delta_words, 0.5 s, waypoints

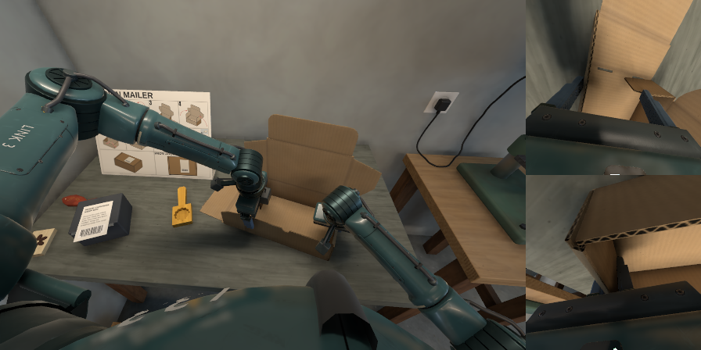R 207 549 328, 24 92 31, -92 11 37, 13. L -20 518 372, 6 98 21, 29 -21 93, 97. Base. Head 15 46. Camera 589, 0 72 70, 100 0 0

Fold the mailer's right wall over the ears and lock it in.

R left 1 down 26 away 1 tipaway 0 close 1 L left 2 down 12 near 3 tipnear 3 tipleft 1 close 2 B500500500
